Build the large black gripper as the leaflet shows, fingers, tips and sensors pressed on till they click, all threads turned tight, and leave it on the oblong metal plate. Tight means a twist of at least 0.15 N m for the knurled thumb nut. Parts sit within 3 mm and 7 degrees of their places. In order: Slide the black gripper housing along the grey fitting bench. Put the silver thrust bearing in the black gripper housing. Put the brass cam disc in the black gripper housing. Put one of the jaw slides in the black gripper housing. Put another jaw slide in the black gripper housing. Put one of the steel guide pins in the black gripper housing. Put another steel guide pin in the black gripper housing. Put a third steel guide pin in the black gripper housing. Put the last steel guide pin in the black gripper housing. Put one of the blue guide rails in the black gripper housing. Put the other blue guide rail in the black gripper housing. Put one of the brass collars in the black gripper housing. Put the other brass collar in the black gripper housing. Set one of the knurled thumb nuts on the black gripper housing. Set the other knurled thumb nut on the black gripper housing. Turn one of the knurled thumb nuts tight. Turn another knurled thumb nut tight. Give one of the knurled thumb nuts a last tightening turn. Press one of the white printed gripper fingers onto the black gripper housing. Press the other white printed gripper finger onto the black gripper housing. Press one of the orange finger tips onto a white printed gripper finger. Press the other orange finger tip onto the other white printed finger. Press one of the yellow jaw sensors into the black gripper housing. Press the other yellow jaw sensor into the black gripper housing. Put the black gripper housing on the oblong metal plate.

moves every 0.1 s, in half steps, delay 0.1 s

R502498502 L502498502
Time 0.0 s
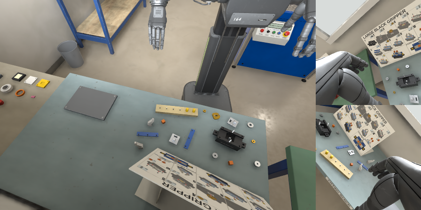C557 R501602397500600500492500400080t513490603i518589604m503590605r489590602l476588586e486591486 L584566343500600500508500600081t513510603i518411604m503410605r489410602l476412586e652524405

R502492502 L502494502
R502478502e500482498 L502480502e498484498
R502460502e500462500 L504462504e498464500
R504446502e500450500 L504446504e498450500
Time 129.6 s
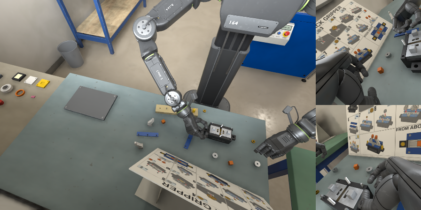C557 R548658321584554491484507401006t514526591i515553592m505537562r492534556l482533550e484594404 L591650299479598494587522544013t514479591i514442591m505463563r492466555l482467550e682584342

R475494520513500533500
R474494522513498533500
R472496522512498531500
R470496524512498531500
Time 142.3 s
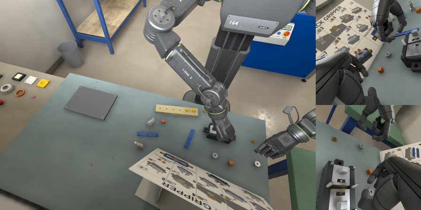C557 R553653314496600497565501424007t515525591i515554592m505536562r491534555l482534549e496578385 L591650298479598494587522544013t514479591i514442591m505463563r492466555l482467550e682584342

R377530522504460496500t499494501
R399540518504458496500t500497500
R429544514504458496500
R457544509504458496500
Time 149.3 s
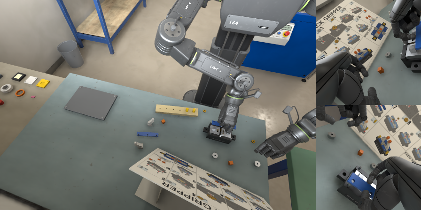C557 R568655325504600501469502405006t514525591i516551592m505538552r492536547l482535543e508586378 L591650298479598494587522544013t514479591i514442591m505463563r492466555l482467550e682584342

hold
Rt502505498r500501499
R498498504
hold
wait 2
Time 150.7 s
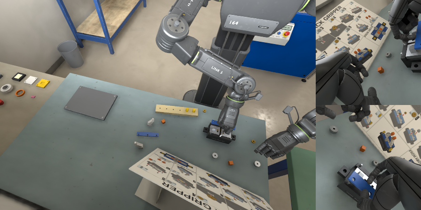C557 R567655325503599512469512406007t516525591i516551592m505538552r492536547l482535542e510582376 L591650298479598494587522544013t514479591i514442591m505463563r492466555l482467550e682584342

R498512502
R500512502
R500510504
R500510504
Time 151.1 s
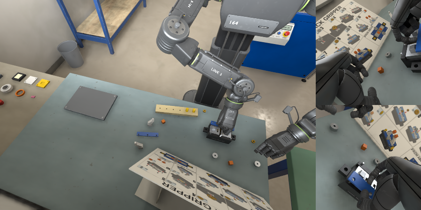C557 R567658325503599512469512406007t516525591i516551592m505538552r492536547l482535542e510584376 L591650298479598494587522544013t514479591i514442591m505463563r492466555l482467550e682584342

R498510502
R498508502
hold
R500502502
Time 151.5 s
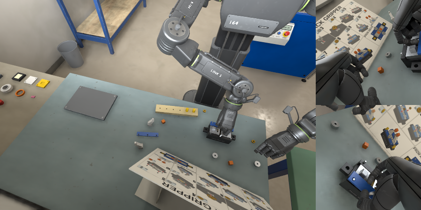C557 R567659325503599512469512406007t516525591i516551592m505538552r492536547l482535542e510585376 L591650298479598494587522544013t514479591i514442591m505463563r492466555l482467550e682584342

hold
hold
hold
Rt500503499i500497499
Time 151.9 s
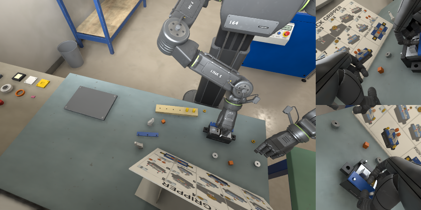C557 R567660325503599512469512406007t516525591i516551592m505538552r492536547l482535542e510585376 L591650298479598494587522544013t514479591i514442591m505463563r492466555l482467550e682584342

Rt501500500i500499500
Rt500499500i500501500
Rt500498500i500502500
Rt500497500i500503500
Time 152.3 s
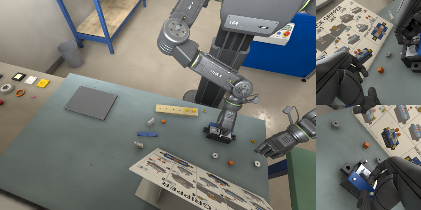C557 R567660325503599512469512406008t516524591i516551592m505538552r492536547l482535542e510585376 L591650298479598494587522544013t514479591i514442591m505463563r492466555l482467550e682584342

Rt499495500i499506500m500499503r500499502l500499502
Rt499497500m500500505r500499503l500499503
Ri499504500m500500506r500498506l501498505
Rt499500500m500500505r500500504l500499503
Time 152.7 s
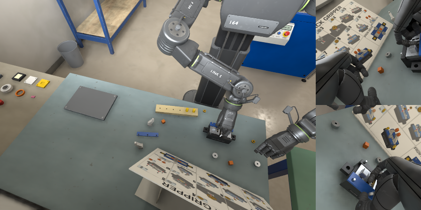C557 R567660325503599512469512406014t515520591i515557592m505537556r492535549l481534545e510585376 L591650298479598494587522544013t514479591i514442591m505463563r492466555l482467550e682584342

Rm500500504r500500502
R498490502m500500503r500500502l500500501
R498474502m500500502
R492460503500498500500r500499503l501499503e490474501
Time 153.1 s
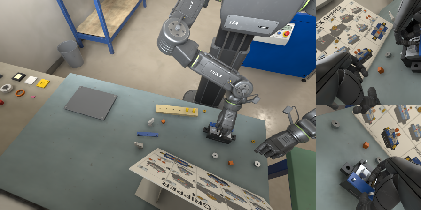C557 R567659325503599512469512406015t515520591i515558592m505537561r492535553l482533547e510584376 L591650298479598494587522544013t514479591i514442591m505463563r492466555l482467550e682584342

R478454504498496500500m500500501e477464508
R450458502498496500500
R418470500496494500500
R392482501496492500500t500502499i500498499
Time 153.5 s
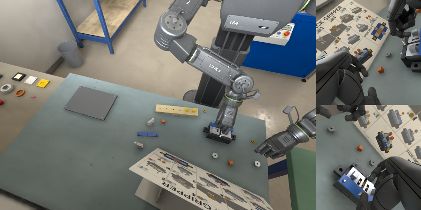C557 R562652325502599511471511405015t514520591i515558592m505537562r492534555l482532550e504579379 L591650298479598494587522544013t514479591i514442591m505463563r492466555l482467550e682584342

R376490502496492500500t500505498i500495498m500500498r500500499l500501499e425482560
R372494500496492502500t500502499i500499499m500499500r499500500l500501500e429482564
R372498500496492500500t500503499i500497499m500500499r500500499l500500499e435486565
R372500500496492500500t500499501i500502501m500500501r500500501l500500501e439490569
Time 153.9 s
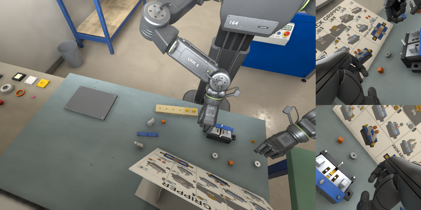C557 R542650324501600509476509403010t515523590i515556590m505536562r492534555l482533550e491576390 L591650299479598494587522544013t514479591i514442591m505463563r492466555l482467550e682584342

R370502500496492500500e445492569
R370502500496492500500e455494562
R370506500496492502500e461496559
R372508500494492502500e468498553
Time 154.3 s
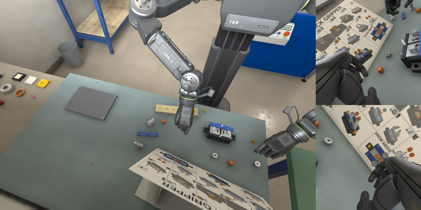C557 R520651323501600507481507402011t514523591i515557591m505537562r492534556l482533550e482574401 L591650299479598494587522544013t514479591i514442591m505463563r492466555l482467550e682584342

R372508500494492500500e475496542
R374512502494492500500
R376516502494492500500
R388520501496492500500
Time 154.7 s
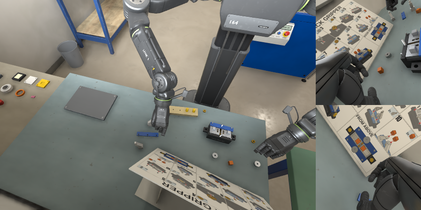C557 R498653323501600504486504401012t514522591i515557591m505537562r492534556l482533550e478574409 L591650299479598494587522544013t514479591i514442591m505463563r492466555l482467550e682584342

R408522499496492500500
R432524501494492502500
R454524502494492502500
R472520502494492502500
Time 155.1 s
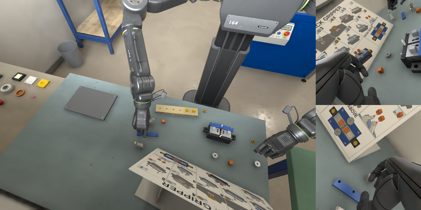C557 R483657322500600502491502400012t514522591i515557591m505537562r492534556l482533550e477576410 L591650299479598494587522544013t514479591i514442591m505463563r492466555l482467550e682584342

hold
R496504500498498500500
hold
hold
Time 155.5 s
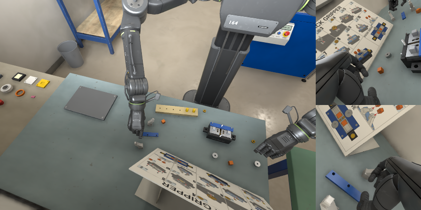C557 R480659322500600500493500400012t514522591i515557591m505537562r492534556l482533550e477577410 L591650299479598494587522544013t514479591i514442591m505463563r492466555l482467550e682584342

hold
R508510503
R514522503
R514528503e509512483
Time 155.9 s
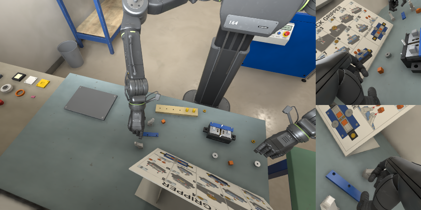C557 R481661322500600500493500400012t514522591i515557591m505537562r492534556l482533550e478578410 L591650299479598494587522544013t514479591i514442591m505463563r492466555l482467550e682584342

R510528501e509512485
R504526502e509512485
R502526504
R502526504
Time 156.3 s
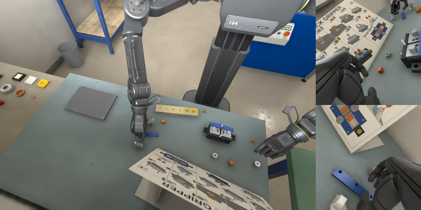C557 R482666322500600500493500400012t514522591i515557591m505537562r492534556l482533550e479580408 L591650299479598494587522544013t514479591i514442591m505463563r492466555l482467550e682584342

R502526504
R502522502
R502516502
R502508502
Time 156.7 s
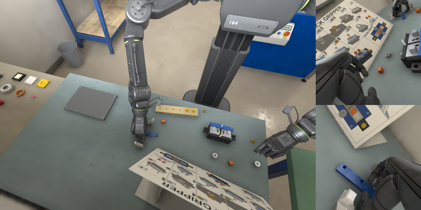C557 R482670322500600500493500400012t514522591i515557591m505537562r492534556l482533550e480583406 L591650299479598494587522544013t514479591i514442591m505463563r492466555l482467550e682584342

hold
hold
Rt500503500i500498501
Rt500505500i500496501
hold
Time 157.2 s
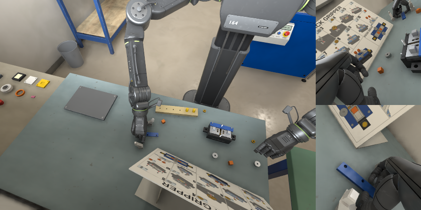C557 R482670322500600500493500400010t514524591i515556591m505537562r492534556l482533550e480583406 L591650299479598494587522544013t514479591i514442591m505463563r492466555l482467550e682584342

Ri500495500
Rt500498500i500499500
Rt500500498i500497498m500500499r500500499l500500499
Rt501503498i501496498m500500497r500500497l500500498
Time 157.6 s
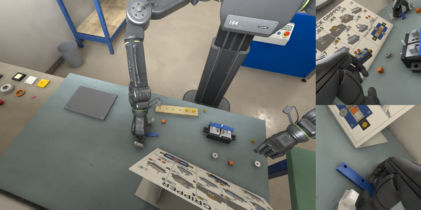C557 R482670322500600500493500400007t514525590i515553591m505537562r492534556l482533550e480583406 L591650299479598494587522544013t514479591i514442591m505463563r492466555l482467550e682584342

Rl501500498
R502500502t501504499i501496499m500500497l501500498
Rt500504499m500500497r500500498l501500498
Rr500500498
Ri500496499m500500497r500500498l500500498
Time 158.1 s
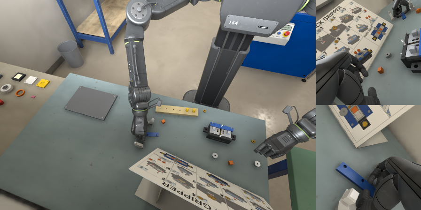C557 R481671322500600500493500400006t515526590i515552591m505537557r492534552l483533547e480583406 L591650299479598494587522544013t514479591i514442591m505463563r492466555l482467550e682584342

Rr500500498l500500498
R502494502
R502486504t501505498m500500498r500500498l500500498
R500472502
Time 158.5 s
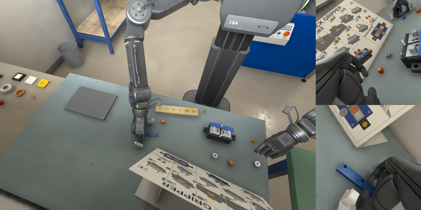C557 R482670322500600500493500400006t515526590i515552591m505537555r492534550l482533545e480583406 L591650299479598494587522544013t514479591i514442591m505463563r492466555l482467550e682584342

R502460502
R508450501i501495498m500501499r500501499l500501499
R518442501500502500500
R544442495500504500500
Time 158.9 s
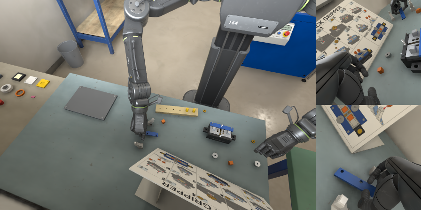C557 R482663322500600500493500400006t515526590i515552591m505538553r492534548l482534544e478579409 L591650299479598494587522544013t514479591i514442591m505463563r492466555l482467550e682584342

R577450488502508500500e505478486
R605460486502510500500t500505498r499501499l500501499e514484469
R623468484502510500500
R631476486502510500500
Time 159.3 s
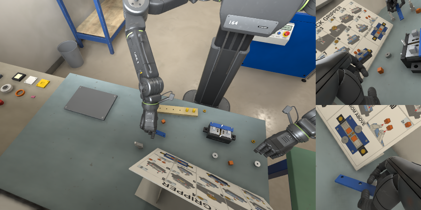C557 R498655320500600501488501401006t515526590i515552592m505538553r491535547l482535543e479576406 L591650299479598494587522544013t514479591i514442591m505463563r492466555l482467550e682584342

R633482487502510500500
R634486489502510500500
R634488489502510498500e543508438
R634492491502508498500e553510432
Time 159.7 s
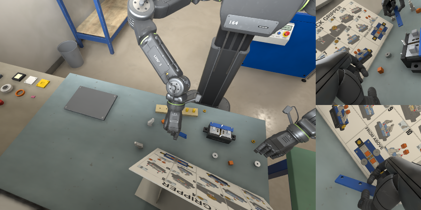C557 R520653318500600502482502402006t515526590i515552592m505538553r491535547l482535543e485577397 L591650299479598494587522544013t514479591i514442591m505463563r492466555l482467550e682584342

R636494493502508498500e561510429
R634496495502510500500e567510429
R632498496502510500500
R620500497502510500500
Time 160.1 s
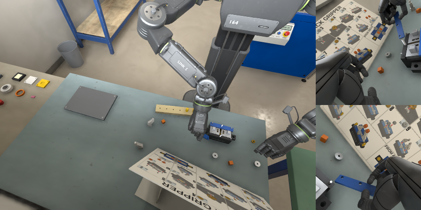C557 R543652316501600504476504403006t515526590i515552592m505538553r491535547l482535543e495579386 L591650299479598494587522544013t514479591i514442591m505463563r492466555l482467550e682584342

R604502500502510500500
R577506504502510500500
R547510510502508498500
R521510512502508498500
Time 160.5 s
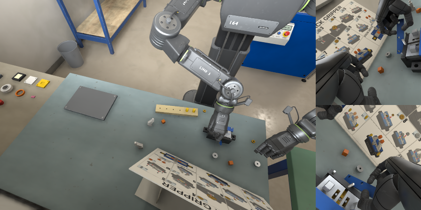C557 R557653316501600505471505405006t515526591i515551591m505538553r491535547l482535543e505582379 L591650298479598494587522544013t514479591i514442591m505463563r492466555l482467550e682584342

R507508509
R500504504500502500500t500502500i500498500r500501500
R498500502t500498502i500500502m500499509r500498508l501498507
Rt499501502i500498502
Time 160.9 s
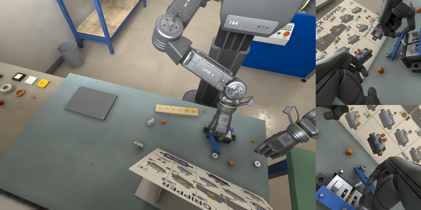C557 R558655317502600505469506405000t515530589i516547590m505537555r491535549l482534544e506583378 L591650298479598494587522544013t514479591i514442591m505463563r492466555l482467550e682584342

Rt499503501i500497501r500499507
Ri500496500m500500503
Rt500504500i500496500l500500501
Rt500504500
